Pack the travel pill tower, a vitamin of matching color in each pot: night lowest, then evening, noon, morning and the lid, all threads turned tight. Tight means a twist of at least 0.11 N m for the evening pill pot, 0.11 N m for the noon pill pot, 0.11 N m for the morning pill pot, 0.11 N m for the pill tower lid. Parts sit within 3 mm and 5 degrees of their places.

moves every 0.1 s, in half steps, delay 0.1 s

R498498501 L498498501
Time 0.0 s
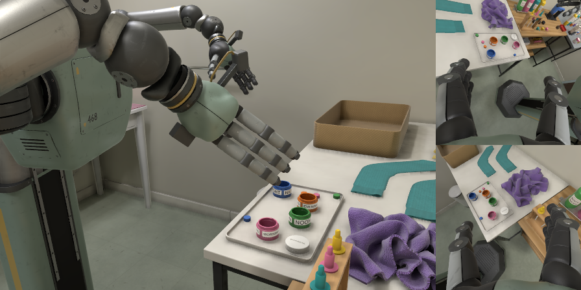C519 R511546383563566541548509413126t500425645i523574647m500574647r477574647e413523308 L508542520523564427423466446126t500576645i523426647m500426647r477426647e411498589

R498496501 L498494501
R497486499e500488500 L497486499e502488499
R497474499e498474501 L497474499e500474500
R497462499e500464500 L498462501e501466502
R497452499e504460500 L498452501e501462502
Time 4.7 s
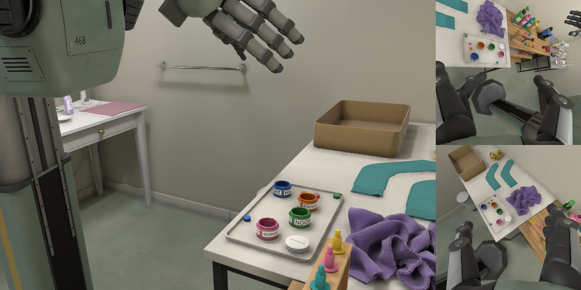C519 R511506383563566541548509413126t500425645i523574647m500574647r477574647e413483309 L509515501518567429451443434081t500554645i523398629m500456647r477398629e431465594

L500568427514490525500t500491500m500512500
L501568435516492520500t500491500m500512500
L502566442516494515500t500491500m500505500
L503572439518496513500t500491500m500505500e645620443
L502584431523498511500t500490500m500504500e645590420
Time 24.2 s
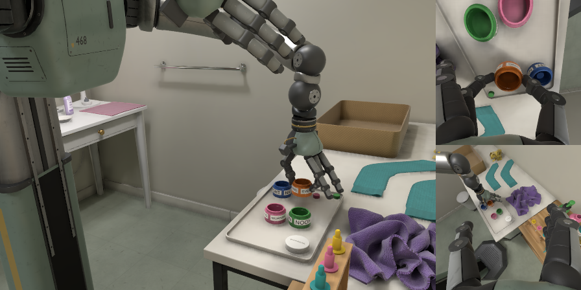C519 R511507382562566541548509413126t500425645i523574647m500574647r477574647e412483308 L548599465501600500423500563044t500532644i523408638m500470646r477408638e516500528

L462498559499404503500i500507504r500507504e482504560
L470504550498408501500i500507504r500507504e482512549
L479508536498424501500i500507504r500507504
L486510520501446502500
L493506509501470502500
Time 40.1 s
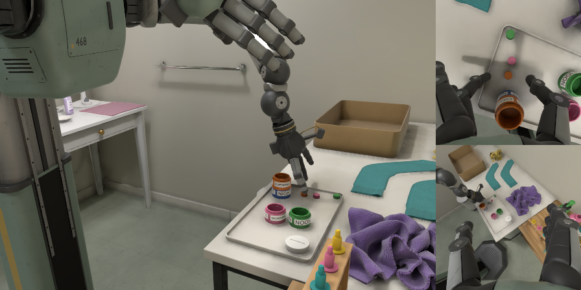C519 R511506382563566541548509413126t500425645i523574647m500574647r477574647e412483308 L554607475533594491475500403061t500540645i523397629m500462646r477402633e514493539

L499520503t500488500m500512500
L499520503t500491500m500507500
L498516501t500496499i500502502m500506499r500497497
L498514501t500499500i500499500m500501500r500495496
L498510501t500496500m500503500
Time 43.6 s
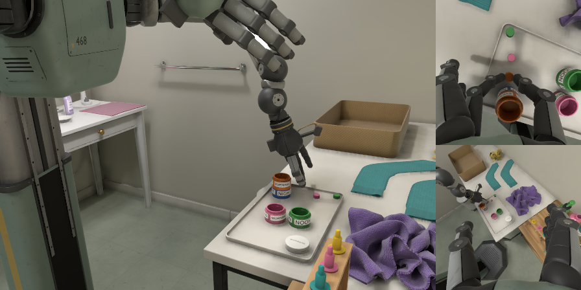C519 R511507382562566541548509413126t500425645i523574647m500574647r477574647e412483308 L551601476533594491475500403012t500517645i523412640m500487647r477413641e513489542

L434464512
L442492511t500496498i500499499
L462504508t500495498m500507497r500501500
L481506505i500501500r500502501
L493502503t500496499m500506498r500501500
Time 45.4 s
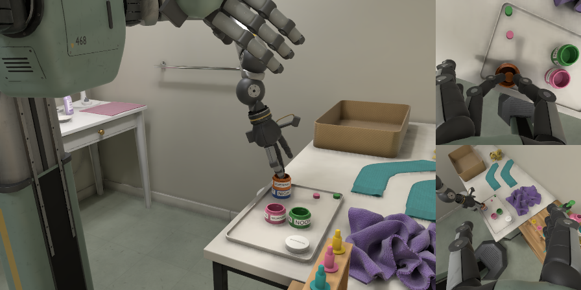C519 R511506382563566541548509413126t500425645i523574647m500574647r477574647e412483308 L538599477533594492475500403012t500517645i523409638m500487647r477410638e511488546

Lt500499500m500498500
Lt500499500
Lt500499500
Lt500501500m500498500
Lt500501500
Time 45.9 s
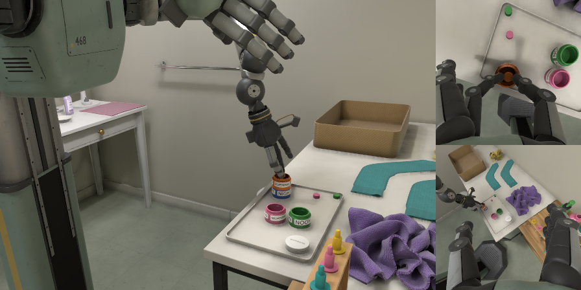C519 R511507382563566541548509413126t500425645i523574647m500574647r477574647e412483308 L538599477533594491475500403014t500516645i523409638m500485647r477410638e511488546

Lm500498500
hold
hold
Lm500498499
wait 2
Lm500498500
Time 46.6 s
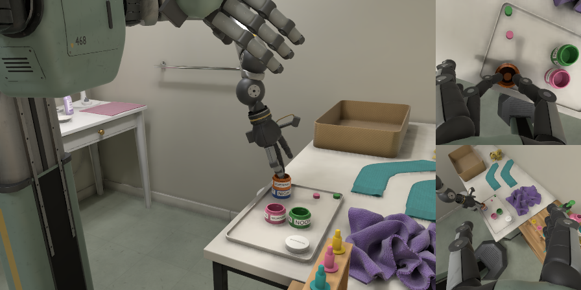C519 R511506382563566541548509413126t500425645i523574647m500574647r477574647e412483308 L538599477533594491475500403018t500517645i523409638m500481646r477410638e511488546

Lt500504500i500489491m500499500r500488491
L497498503t500509500m500496500
L496494501t500514500m500493500e504490494
L498490501m500494500r500496496
L500490500t500506500
L498494501t500501500
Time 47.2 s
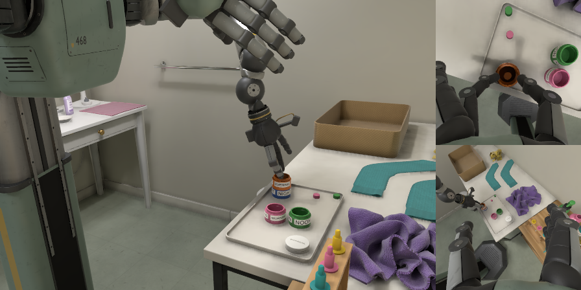C519 R511506382563566541548509413126t500425645i523574647m500574647r477574647e412483308 L538598478533594492475500403036t500528645i523398629m500475647r477398630e511487546

hold
hold
hold
L502498510501500508500t500503500m500496500
L506498521505500519500t500507500m500492500
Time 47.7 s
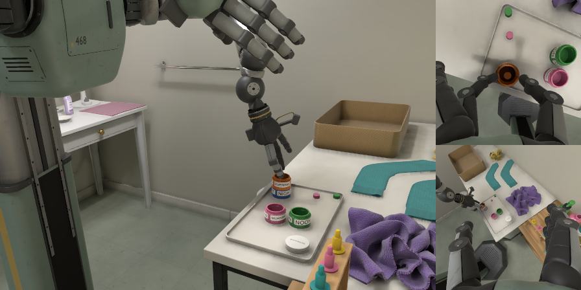C519 R511506382563566541548509413126t500425645i523574647m500574647r477574647e412483308 L538597478531595492475500403037t500528645i523398629m500474647r477398629e511486546

L513498536509500531500t500510500m500489500
L516498543511502541500t500512500m500489500
L514498537508502538500t500509500m500492500
L507498525505500526500
L501498515
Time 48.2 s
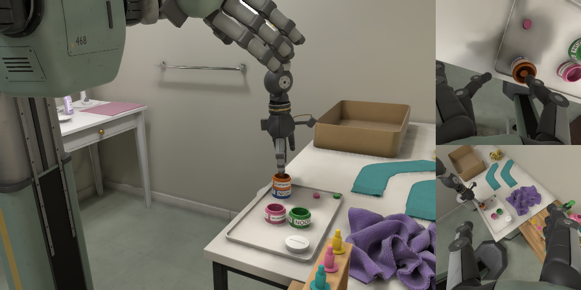C519 R512507382562566541548509413126t500425645i523574647m500574647r477574647e412483308 L541597487501600499474499403062t500540645i523398629m500461647r477398629e512484544

L498498505
L497508503
L498518501
L500522500
L500518500500500500500
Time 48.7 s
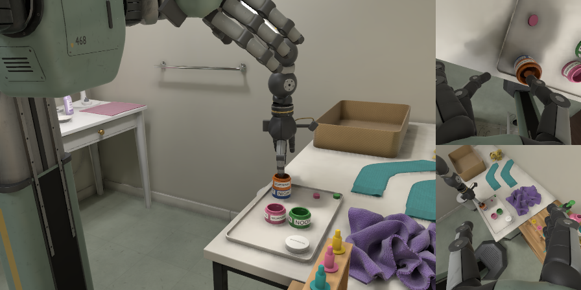C519 R511506382563566541548509413126t500425645i523574647m500574647r477574647e412483308 L541600488501600500475500403064t500541645i523398629m500460647r477398629e513486543

L497514503
L497508503
L501502502
hold
L504502500
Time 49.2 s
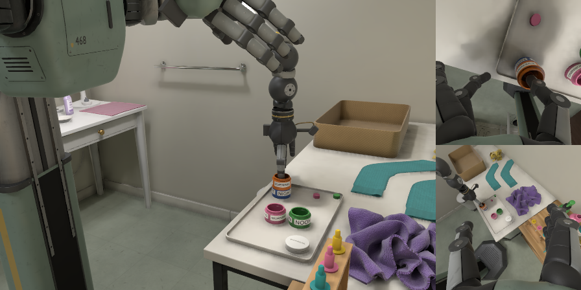C519 R511506382563566541548509413126t500425645i523574647m500574647r477574647e412483308 L541602488500600499474499403064t500542645i523398629m500460647r477398629e513487542

hold
L504502500
hold
hold
L499500503t500499501
L499494503
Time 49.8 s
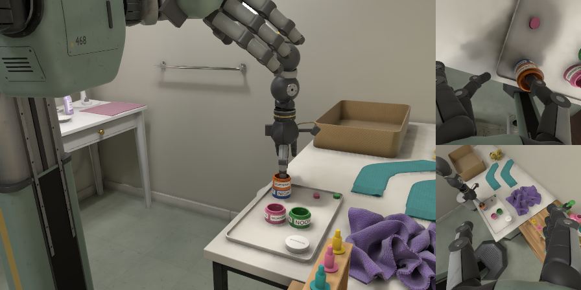C519 R511507382563566541548509413126t500425645i523574647m500574647r477574647e412483308 L542602488500600499475499403064t500542645i523398629m500460647r477398629e513487542

L499486503
L498478501
L497474497
L492480484t500500499
L485488467
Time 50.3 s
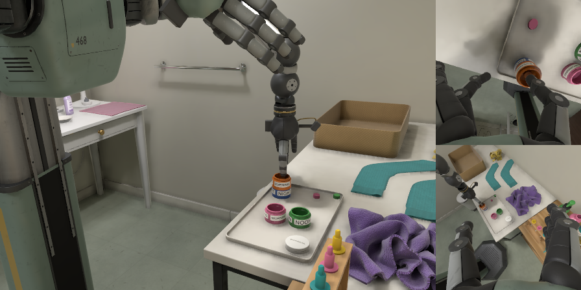C519 R511506382563566541548509413126t500425645i523574647m500574647r477574647e412483308 L542598487500600500475500403063t500541645i523398629m500460647r477398629e513484542

L481492456
L481494456
L486498473
hold
hold
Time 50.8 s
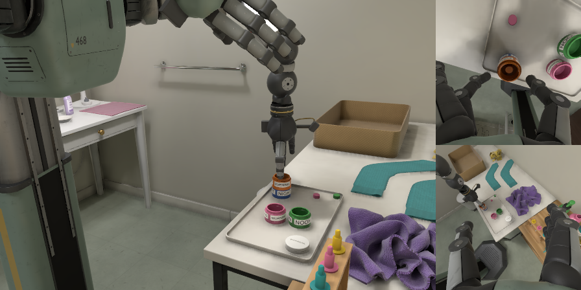C519 R511507382562566541548509413126t500425645i523574647m500574647r477574647e412483308 L539597478500600500475500403063t500541645i523398629m500460647r477398629e515485536

L499498503
hold
hold
hold
L500498494500476500500t500503500m500496500
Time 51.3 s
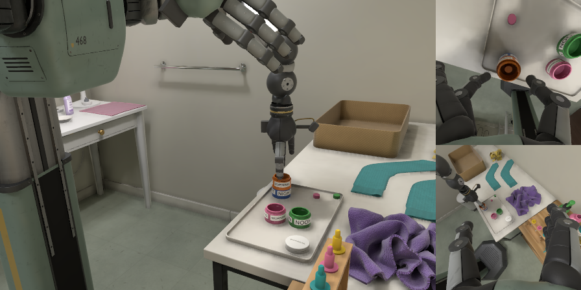C519 R511507382563566541548509413126t500425645i523574647m500574647r477574647e412483308 L539596478500600500475500403063t500541645i523398629m500460647r477398629e515485536

L501498487501448502500t500505500m500495500
L501500474499422503500m500495500e510514475
L503500458498400501500
L505498445500390500500
L506498436499388503500
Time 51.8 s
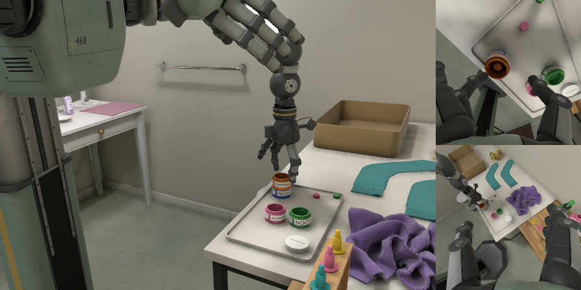C519 R511506382563566541548509413126t500425645i523574647m500574647r477574647e412483308 L540596468500600500550500413073t500546645i523398629m500455647r477398629e517490529

L506498431498388501500
L506500431500388500500
L506504430498388501500
L506512431498386501500
L506522442498388501500e498534437
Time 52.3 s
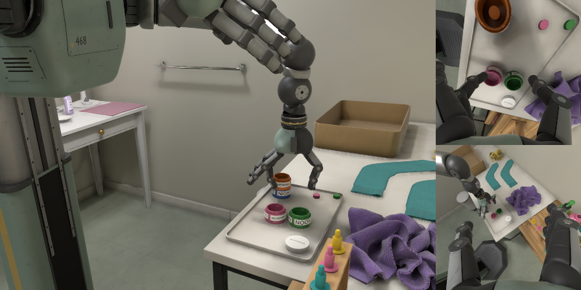C519 R511507382563566541548509413126t500425645i523574647m500574647r477574647e412483308 L542598449500600500600500500073t500546645i523398629m500455647r477398629e518499513

L504528454498392501500
L502522471500412500500
L500514483500434500500
L500506494498466501500e499500485
L498500501498490501500
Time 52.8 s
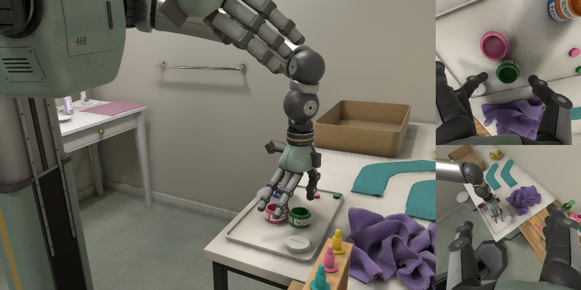C519 R511506382563566541548509413126t500425645i523574647m500574647r477574647e412483308 L543603440500600500575500566073t500546645i523398629m500455647r477398629e517505504

hold
hold
hold
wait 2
L502510499t500496500m500504500
L503522497t500495500m500505500
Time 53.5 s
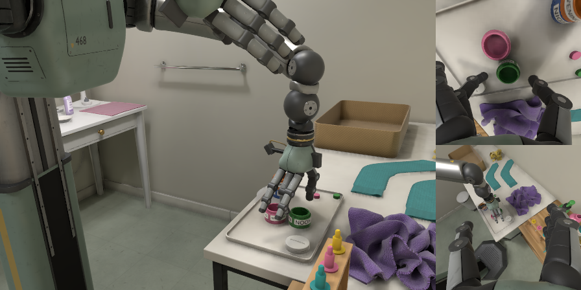C519 R511506382563566541548509413126t500425645i523574647m500574647r477574647e412483308 L543604440500600500575500566073t500546645i523398629m500456647r477398629e517505503

L501528497t500495500m500505500
L500526500t500495500m500505500
L501520502t500495500m500505500
L499512503t500495500m500505500
Lt500495500m500505500
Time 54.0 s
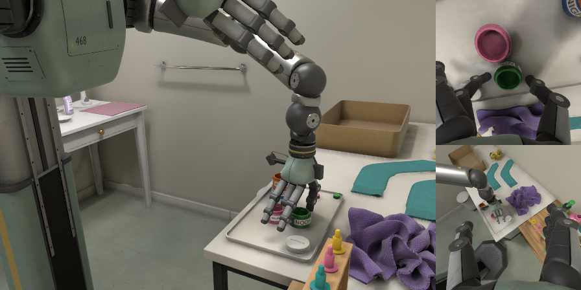C519 R511507382563566541548509413126t500425645i523574647m500574647r477574647e412483308 L544610439500600500575500566058t500539645i523398629m500463647r477398629e516508501

Lt500495500m500505500
Lt500495500m500505500
Lt500496500m500505500
Lt500499500m500505500
Lt500492499i500501501m500514497r500502502
Lt500482495i500503503m500528491r500504504
L499496503t500473491i500505504m500538484r500506505
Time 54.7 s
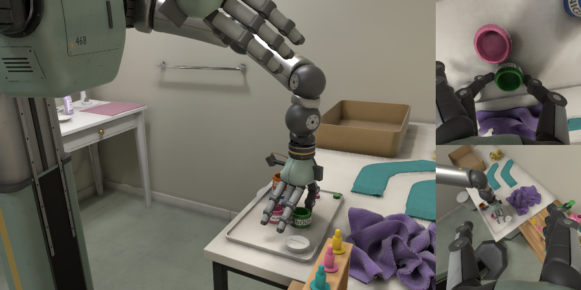C519 R511507382563566541548509413126t500425645i523574647m500574647r477574647e412483308 L544610439500600500575500566047t500534645i523399630m500470646r477399630e516509501

L499482503500494500500t500473492i500506505m500536485r500506505
L498464507500484500500t500473492i500506505m500538485r500506505
L496438518500454500500i500506505r500506505e510466522
L496420529500424500500i500507505m500538484r500507505e513440536
L493428543498404501500i500507504r500507505e513432546
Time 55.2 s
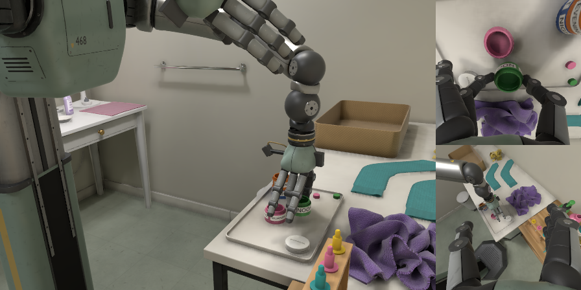C519 R511507382562566541548509413126t500425645i523574647m500574647r477574647e412483308 L544598443500600500550500587045t500532644i523407637m500470646r477407637e518501507

L489454555499398503500i500507504e506448551
L490478564499396503500i500507504r500504503e501466553
L491492567499396503500i500507504r500502501e496488557
Re504502500 L489498568499396503500e492504563
L489500568499394503500i500506503r500499499e491502561
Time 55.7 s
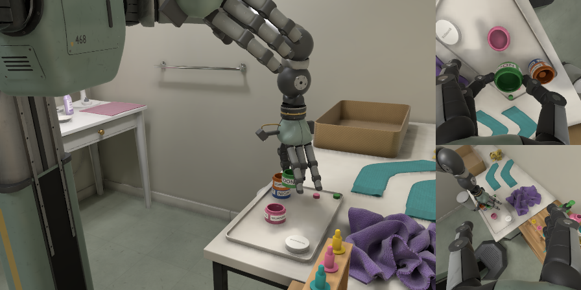C519 R511506382563566541548509413126t500425645i523574647m500574647r477574647e412482308 L541592459500600500456500590045t500532644i523417642m500470646r477415642e518493523

L490500570501394502500i500505503e487502561
L492498565500396500500e484506559
L492502559498396501500e485512551
L493508550499398503500
L496506534500416500500
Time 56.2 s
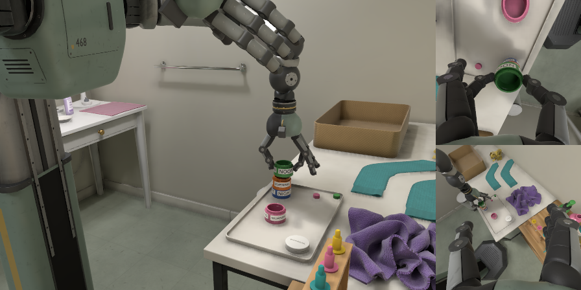C519 R511506382563566541548509413126t500425645i523574647m500574647r477574647e412483308 L539593475500600500401500513045t500532644i523422645m500470646r477416643e514495539

L495508521500440500500
L496502508500468500500
hold
L500498500
hold
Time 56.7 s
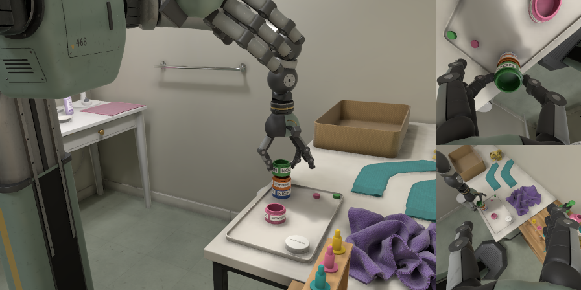C519 R511507382563566541548509413126t500425645i523574647m500574647r477574647e412483308 L539594478500600500401500484045t500532644i523422645m500470646r477416643e513497541

hold
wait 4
L497500499
L496504495
L497504497
L498504501
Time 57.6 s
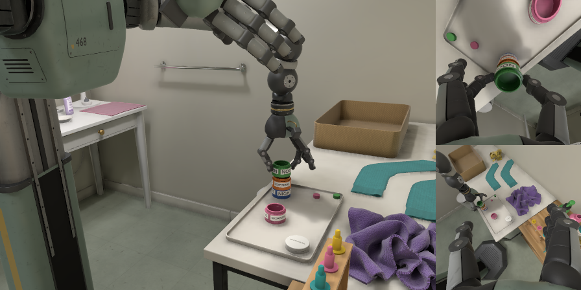C519 R511506382563566541548509413126t500425645i523574647m500574647r477574647e412483309 L539595477500600500401500485045t500532644i523422645m500470646r477416643e513498541

L499504503
L498506501
L498508501
L498508501500504500500
L496508501500524500500
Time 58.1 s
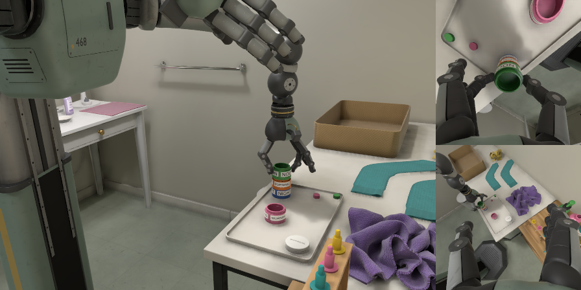C519 R511506382563566541548509413126t500425645i523574647m500574647r477574647e412483309 L539597477500600500401500486045t500532644i523422645m500470646r477416643e513499540

L496510501500550500500
L494510502500580500500e504490492
L494510502502600499500e504480494
L494510502501608497500e504482494
L493510505502610499500e502490495
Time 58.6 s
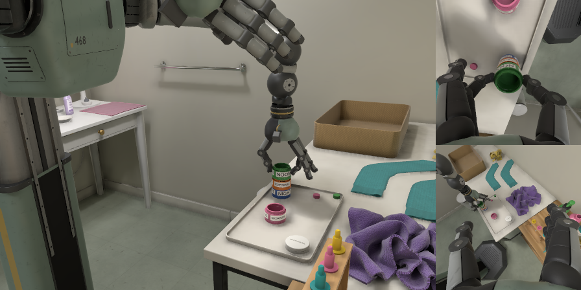C519 R511507382562566541548509413126t500425645i523574647m500574647r477574647e412483309 L539597477501600500418500557045t500532644i523422645m500470646r477416643e514495539

L493510505502610499500e504490492
L493510505500612500500e505484492
L493510505500612500500e505486492
L493510505502610499500e505488490
Re504500500 L495510504502612499500e504484488
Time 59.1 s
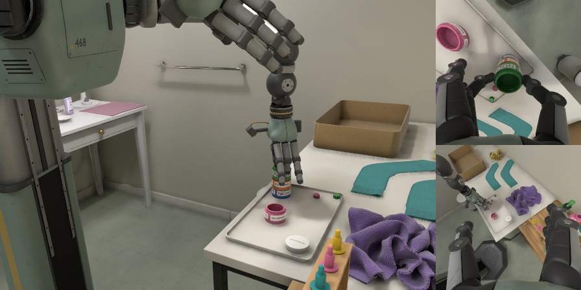C519 R511506382563566541548509413126t500425645i523574647m500574647r477574647e413483309 L538597477501600500507500600045t500532644i523422645m500470646r477416643e515490538

L493510505500612500500e505482490
L495510504500610500500e505482490
L495510504502610499500e504486483
L495510504502614499500e504486483
L495510504502614499500e504484483
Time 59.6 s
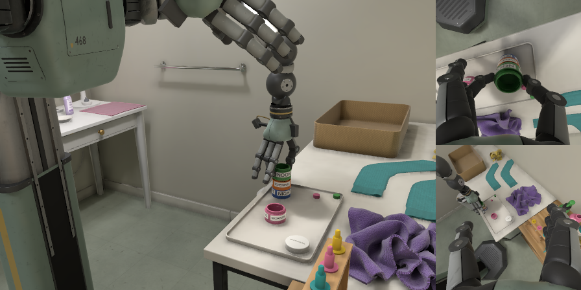C519 R511506382563566541548509413126t500425645i523574647m500574647r477574647e413483308 L539597478501600500590499544045t500532644i523422645m500470646r477416643e515483535

L495510504502610499500e503496486
L497510503502610499500e503500490
L497510503502610499500e502504495
L497510503502614499500e502504495
L496510501502614499500e503504490
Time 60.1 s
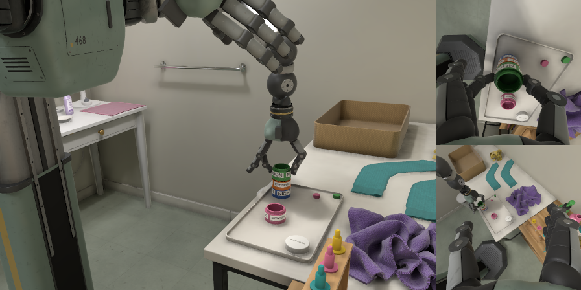C519 R511506382563566541548509413126t500425645i523574647m500574647r477574647e412483308 L539597478500600500584500446045t500533644i523422645m500470646r477415643e516481534

L496510501502612499500e502506495
L496510501502610499500e502506495
L496510501500612500500e501508497
L496510501499612498500e502504493
L496510501499612498500e501506497
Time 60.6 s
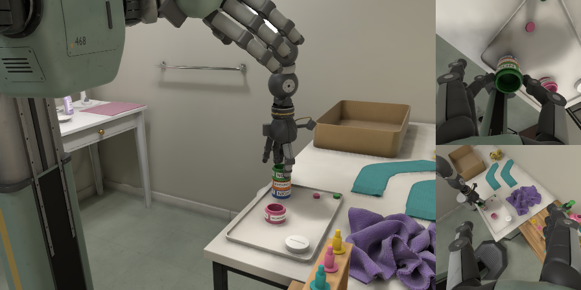C519 R511506382563566541548509413126t500425645i523574647m500574647r477574647e413483308 L539597478500600500496500400045t500533644i523422645m500470646r477415643e516481533

L496512500502612499500e504502492
L494510500502608499500e503494486
L494510500500592500500e504486482
L494510500500568500500e503492486
L494510502500538500500
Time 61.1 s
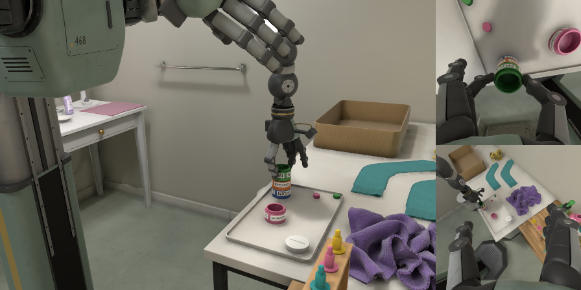C519 R511506382563566541548509413126t500425645i523574647m500574647r477574647e412483308 L539598477500600500421501439045t500532644i523422645m500470646r477415643e516478530

L494510502
hold
hold
L496504501t500487497m500520495r500498499
L496498501t500499500m500501500r500499500
L496496501t500501500m500500501
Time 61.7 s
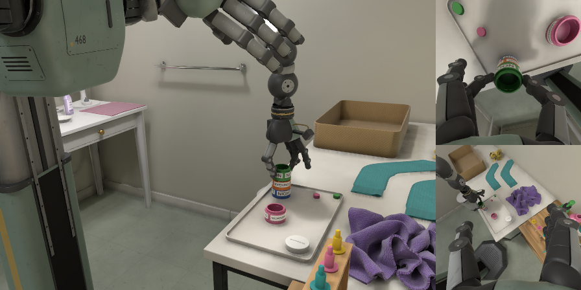C519 R511507382563566541548509413126t500425645i523574647m500574647r477574647e412483308 L539597477500600500417500444047t500533644i523422645m500469646r477415643e516477530

Lm500501500
Lt500501500m500501500r500501500
L497498503500496500500t500501500i500498499m500500499r500499500
L499498503500474500500t500505500i500494497m500496500r500497498
L499498503498448501500t500508500i500486492m500493500r500489493
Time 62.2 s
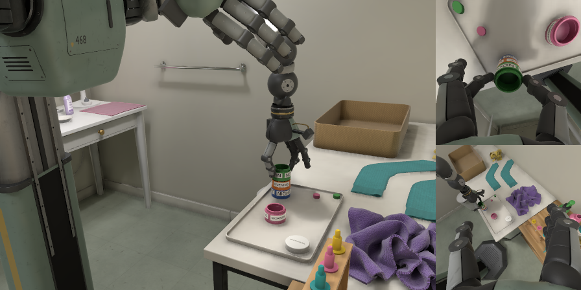C519 R511506382563566541548509413126t500425645i523574647m500574647r477574647e412483308 L539597477500600500422500437052t500535644i523420645m500466646r477415642e516477531

L499498503498420501500t500507500i500483490r500489492
L497500503498398501500t500503500i500484489m500496500r500487490
L498500505499390503500i500489492m500499500r500491493
L498500505499388503500r500492493e497522510
L497498503500386500500i500494494r500493494
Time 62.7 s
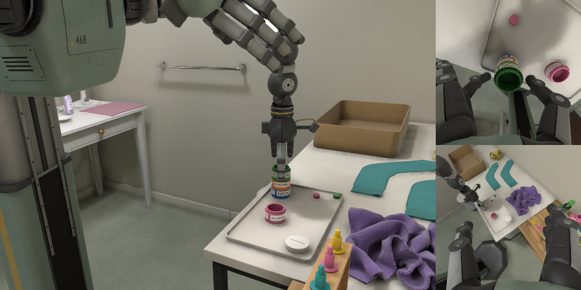C519 R511506382563566541548509413126t500425645i523574647m500574647r477574647e412483308 L539597478500600500502500400062t500541644i523402633m500461646r477401632e515483535

L496498501500388500500i500496496r500497497
L498498501498388501500i500497497
L499500503499388503500i500496496
L499498503499386503500i500496496r500499499e499520503
L498498501498388501500
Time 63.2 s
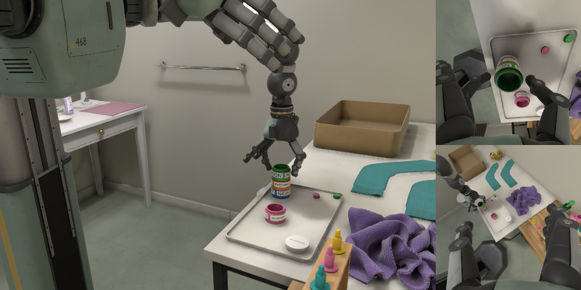C519 R511506382563566541548509413126t500425645i523574647m500574647r477574647e413483309 L539597478500600500588500453062t500541644i523401632m500461646r477398629e514490538

L498500501498388501500
L498500501498388501500
L499498503501390502500e498514501
L499498503499388503500i500496496
L500498500498388501500
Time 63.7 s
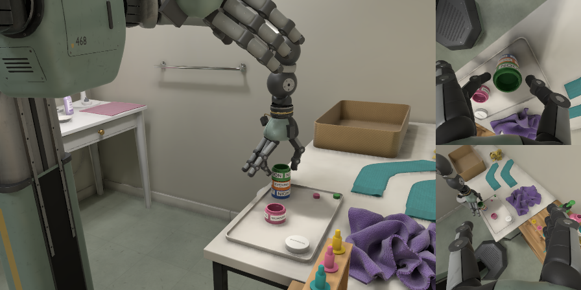C519 R511507382563566541548509413126t500425645i523574647m500574647r477574647e412483308 L539597477500600500584500554062t500541644i523401633m500461646r477397629e513495540

L499500503500390500500
L498500501498388501500
L498500501498392501500i500496496e502498495
L498498501499410503500
L500496500498432501500
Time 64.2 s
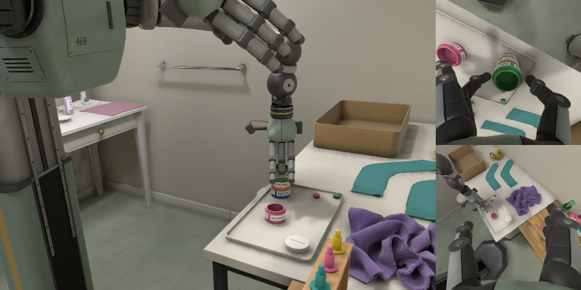C519 R511506382563566541548509413126t500425645i523574647m500574647r477574647e413483308 L539597477500600500501500600062t500541644i523402633m500461646r477397629e513498540

L499500503500462500500
Li500496496
hold
hold
Li500494494
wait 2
Lt500497500i500496496m500503500
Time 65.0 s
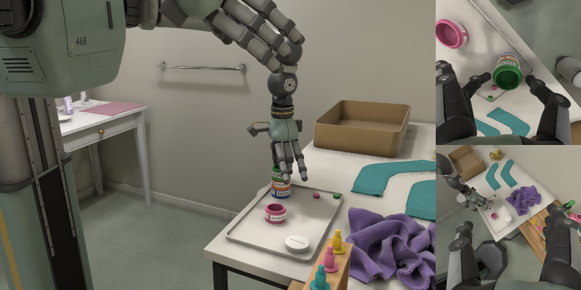C519 R511506382563566541548509413126t500425645i523574647m500574647r477574647e413483308 L539597477500600500484500599062t500541644i523401632m500461646r477397629e513499541

Lt500495500m500505500
hold
Lt500495500m500505500
Lt500495500m500505500
Li500496496m500505500
Lt500496500m500505500
Lm500506499
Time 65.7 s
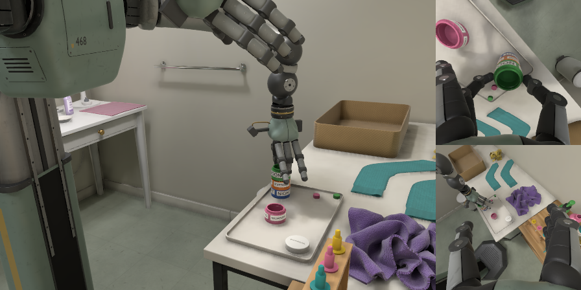C519 R511506382563566541548509413126t500425645i523574647m500574647r477574647e413483308 L539597477500600500485500599048t500534645i523402633m500468647r477397629e513499541

Lt500487498i500498498m500521495r500505504
Lt500478494i500501501m500534488r500506505
L498500501t500474492i500504503m500537485r500506505e502496495
L498504501t500473491i500505504m500538484r500506505e502496495
L498508501500514500500t500473491i500506504r500506505
L496510501500538500500i500506504r500507505
L496512501500566500500r500507504
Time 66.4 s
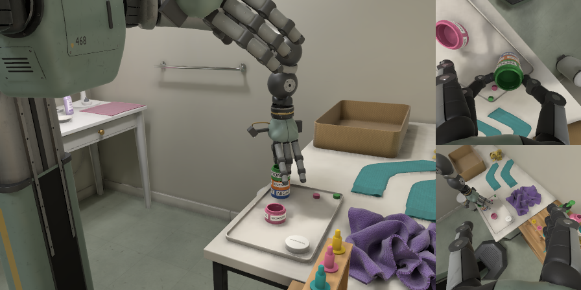C519 R511506382563566541548509413126t500425645i523574647m500574647r477574647e412483309 L539597477500600500492500600044t500532644i523408638m500470646r477406636e513498540

L496512500500592500500i500505503r500507504
L496512500502606499500i500505503r500507504e506488487
L496512500502610499500r500507504e507482485
L494510502502610499500i500504502r500507504e505484490
L494510502502612499500e505488490
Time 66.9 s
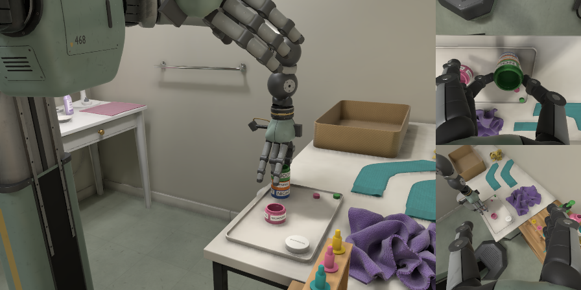C519 R511507382563566541548509413126t500425645i523574647m500574647r477574647e412483308 L539598477500600500573500568044t500532644i523415642m500470646r477417642e514493538

L494512502502614499500i500503501r500504502e506484487
L494510502502612499500i500503501r500503501e504480488
L495510504502612499500
L495512504499610498500i500504502
L495512504499610498500
